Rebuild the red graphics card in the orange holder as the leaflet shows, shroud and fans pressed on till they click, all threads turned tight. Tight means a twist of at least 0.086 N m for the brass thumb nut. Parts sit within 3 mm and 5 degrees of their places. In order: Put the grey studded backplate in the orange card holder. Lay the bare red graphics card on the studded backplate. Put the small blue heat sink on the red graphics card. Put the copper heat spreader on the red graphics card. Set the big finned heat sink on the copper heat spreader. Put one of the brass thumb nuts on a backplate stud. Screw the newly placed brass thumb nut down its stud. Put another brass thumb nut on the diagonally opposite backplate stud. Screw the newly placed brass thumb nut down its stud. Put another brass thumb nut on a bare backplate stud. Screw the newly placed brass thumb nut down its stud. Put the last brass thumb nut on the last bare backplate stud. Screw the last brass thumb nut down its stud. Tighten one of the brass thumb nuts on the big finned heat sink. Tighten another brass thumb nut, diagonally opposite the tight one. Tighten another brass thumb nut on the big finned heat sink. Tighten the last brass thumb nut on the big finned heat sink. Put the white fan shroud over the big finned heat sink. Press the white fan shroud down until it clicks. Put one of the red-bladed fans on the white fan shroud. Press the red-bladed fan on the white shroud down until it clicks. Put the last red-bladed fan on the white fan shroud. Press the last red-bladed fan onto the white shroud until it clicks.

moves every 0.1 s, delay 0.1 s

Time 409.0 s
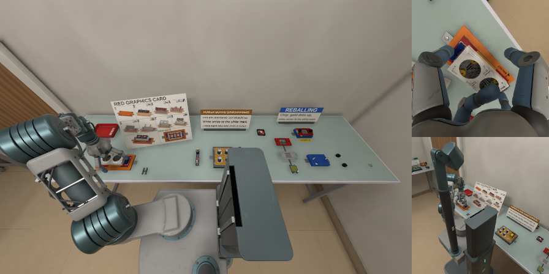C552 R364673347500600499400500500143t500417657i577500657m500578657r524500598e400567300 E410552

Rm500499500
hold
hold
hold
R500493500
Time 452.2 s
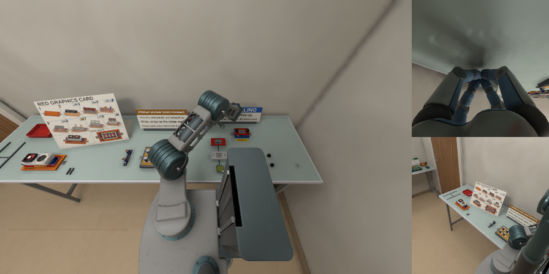C552 R490680418441576527422454459005t500488658i513500658m500512658r487500658e506588356 E410552

R508499484498503497500
R508500486498503497500
R506500490
R502500495500501499500
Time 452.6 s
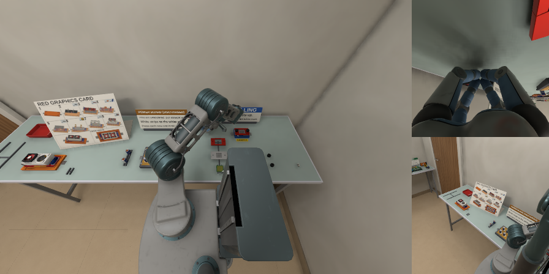C552 R493680412445579529418456464005t500488658i513500658m500512658r487500658e504583352 E410552

hold
hold
hold
R497496507500498502500
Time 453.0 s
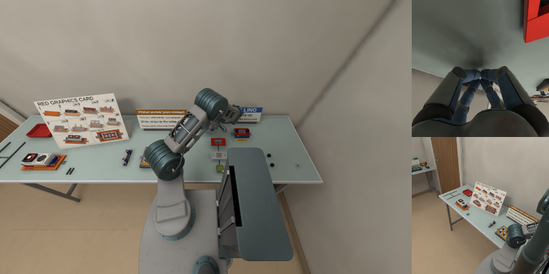C552 R493680411446579529417457464005t500488658i513500658m500512658r487500658e503582351 E410552

R493491516501497504500
R486488525502495507500
R481487530504494508500
R476489531504493509500
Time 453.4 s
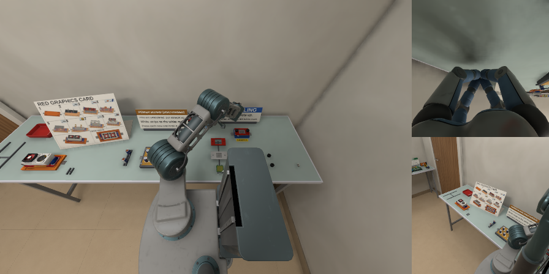C552 R489676419439574527423452459005t500488658i513500658m500512658r487500658e505585354 E410552

R473492529504494508500
R471495525504495508500
R472497522504496507500
R477498518503497506500
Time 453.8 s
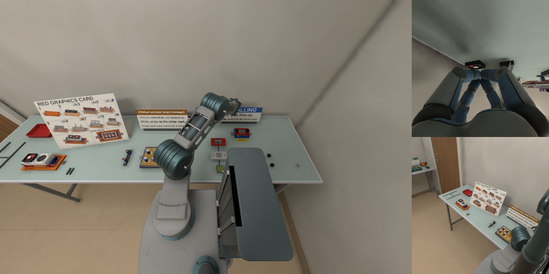C552 R477673430429566525432446450005t500488658i513500658m500512658r487500658e508594363 E410552

R483499513502498504500
R490500507
hold
hold
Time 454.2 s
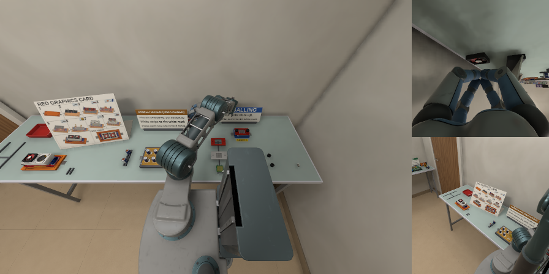C552 R471672435425562524436444447005t500488658i513500658m500512658r487500658e507600367 E410552

hold
hold
Rt500489500i509500500
Rt500488498
Rt500486499i509500500
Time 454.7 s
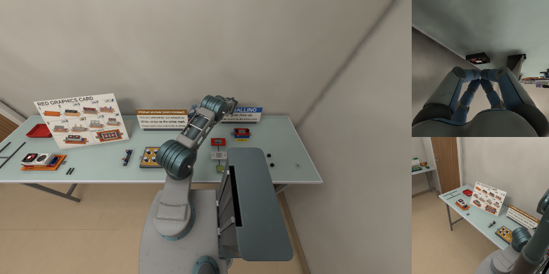C552 R471672435426562525436444447007t500486658i514500658m500512658r487500658e507600367 E410552

Rt500481501i509500499
Rt500477502i509500499
Rt500477501i510500500
Rt500479499i513500501
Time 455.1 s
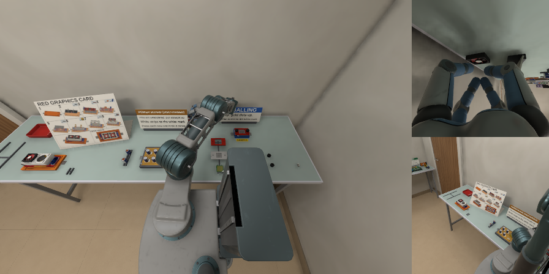C552 R471672435426562525436444447030t500463658i526500657m500512658r487500658e507600367 E410552

Ri514500501
Ri514500501
Ri514500500
Ri514500500
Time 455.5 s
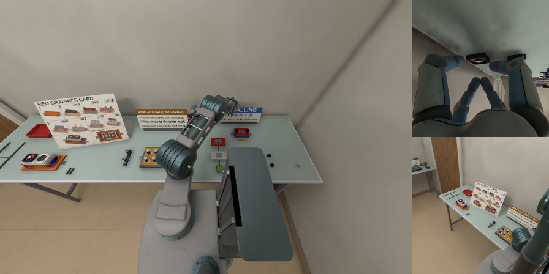C552 R471672435426562525436444447051t500443657i541500658m500512658r487500658e507600367 E410552

Ri513500499
Ri509500499
hold
hold
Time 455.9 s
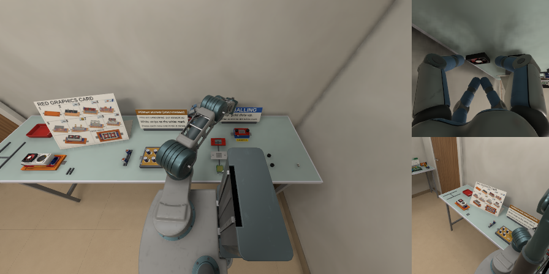C552 R471672435426562525436444447051t500442657i556500658m500512658r487500658e507600367 E410552

hold
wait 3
R494500503
R488501506500501500500
R483502508
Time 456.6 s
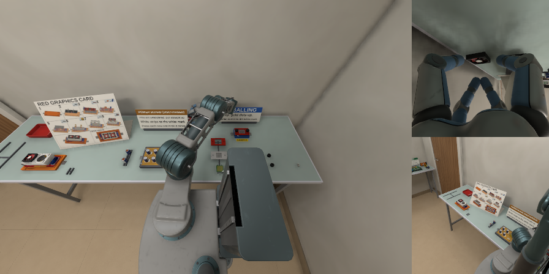C552 R470673436426562525436444447051t500442657i558500657m500512658r487500658e506600367 E410552

R484502508
R486504507501501501500
R489506506
R494508503500501500500
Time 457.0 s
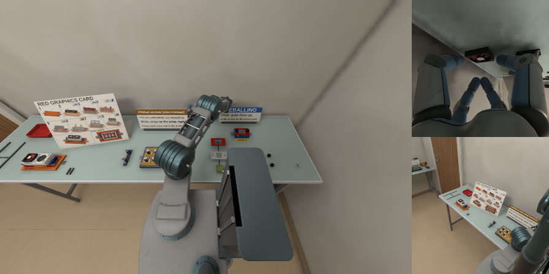C552 R463674439425561526436444448051t500442657i558500657m500512658r487500658e502601369 E410552

R498508501
hold
R500502500
Ri501500500
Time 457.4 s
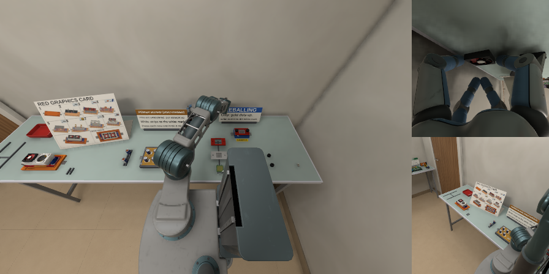C552 R462676440426561527435444448051t500443657i557500657m500512658r487500658e501603370 E410552

Rt500499501i502500501
Rt500498501i503500501
Rt500512501i491500501
hold
Rt500511500
hold
Rt500502500i495500500
